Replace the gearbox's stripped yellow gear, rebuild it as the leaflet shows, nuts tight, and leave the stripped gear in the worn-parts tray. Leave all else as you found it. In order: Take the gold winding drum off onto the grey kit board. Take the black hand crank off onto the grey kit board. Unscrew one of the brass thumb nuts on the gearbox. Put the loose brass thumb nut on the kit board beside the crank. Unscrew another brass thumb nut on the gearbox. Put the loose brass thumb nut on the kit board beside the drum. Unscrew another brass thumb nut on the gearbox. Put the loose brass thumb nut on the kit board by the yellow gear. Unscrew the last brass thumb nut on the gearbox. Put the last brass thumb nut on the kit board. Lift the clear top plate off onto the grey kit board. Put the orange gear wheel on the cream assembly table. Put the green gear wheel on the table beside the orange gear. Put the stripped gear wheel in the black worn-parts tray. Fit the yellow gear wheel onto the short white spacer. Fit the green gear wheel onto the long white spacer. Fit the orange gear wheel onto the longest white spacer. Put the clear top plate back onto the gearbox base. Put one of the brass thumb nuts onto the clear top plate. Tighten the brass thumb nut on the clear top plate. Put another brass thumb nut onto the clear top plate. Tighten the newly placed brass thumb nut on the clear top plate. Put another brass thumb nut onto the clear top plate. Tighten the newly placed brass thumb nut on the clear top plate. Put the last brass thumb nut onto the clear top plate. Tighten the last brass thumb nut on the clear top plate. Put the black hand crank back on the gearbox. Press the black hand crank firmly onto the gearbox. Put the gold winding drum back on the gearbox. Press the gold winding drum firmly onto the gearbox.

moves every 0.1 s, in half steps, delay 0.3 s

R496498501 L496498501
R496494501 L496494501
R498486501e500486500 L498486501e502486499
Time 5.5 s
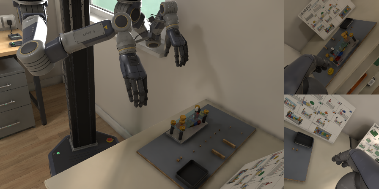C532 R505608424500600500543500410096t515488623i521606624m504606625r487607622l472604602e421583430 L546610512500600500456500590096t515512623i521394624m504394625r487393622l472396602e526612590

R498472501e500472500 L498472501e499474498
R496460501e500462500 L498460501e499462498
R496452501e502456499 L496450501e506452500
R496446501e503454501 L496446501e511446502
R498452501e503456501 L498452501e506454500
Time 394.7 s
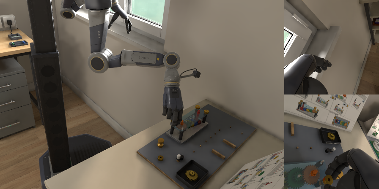C532 R545646439500600501488501401014t513532624i524562625m506561625r490540563l479539557e470605479 L474605599483598499402483492096t515512623i521394624m504394625r487393622l472396602e395588624

R499498498500486500500t501498500i500502500m500502500r500500502
R499498498502432499500t501498500i500503500m500503500l500500501
R499496498502400499500
R497496499500392500500
R497496499498396501500
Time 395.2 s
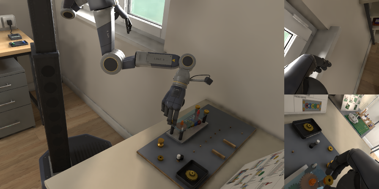C532 R545646439500600500474500403019t513529624i524564625m506563625r490540563l479539557e474604477 L474605599483598499402483493096t515512623i521394624m504394625r487393622l472396602e395588624

R499498496499406498500
R499500496499418498500t501503501i500498501m500498501r500500503l500500502
R499502498499450498500t502503499i499500500m500500501r500500502
R498504501t502508498i499498499m500498499r500501500l501500500
Rt502512496i499496498m500497498r500500497l501500497
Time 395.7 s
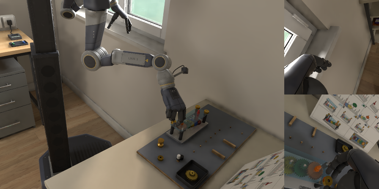C532 R545645438499600500562501422020t514529624i524565625m506564625r490540564l479539558e457606488 L474605599483598499402483493096t515512623i521394624m504394625r487393622l472396602e395588624

R500500500499504498500t502513497i500496499m500496498r500500497
R501498497500534500500t502512497i500496499r500500497
R501496496500568500500t502512497m500496499r500500497l500500498
R501496496500588500500i499495499l500501498
R501496497500602500500t502512497m500496499r500500497l500501498
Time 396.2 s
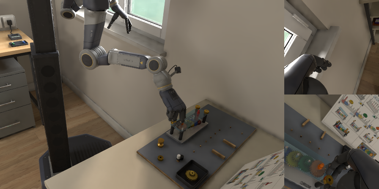C532 R545646439500600500559501420015t514532624i524563624m506562624r490540562l479539556e457606488 L474605599483598498402483493096t515512623i521394624m504394625r487393622l472396602e395588624

R501498497498608501500l500501498e588488444
R501498497498610501500t503513496r500501497l500501498
R499498498498590501500t502507498i500497499m500498499r500500499l500500499
R499500496500546500500t501501500i500501500m500499500r500500501l500500501
R499500496500492500500t501498500i500502500m500501500
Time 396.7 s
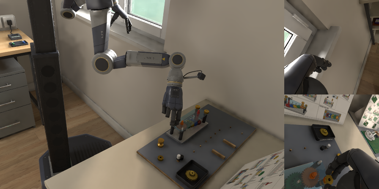C532 R545646439500600500470500405014t513532624i523562625m506561624r490541558l478541553e475603476 L474605599483598498402483493096t515512623i521394624m504394625r487393622l472396602e395588624

R497498499500438500500t501498500i500503500m500503500
R497498499500404500500
R499494496500392500500i500500501
R499494496500396500500i500499500
R497500499499404498500
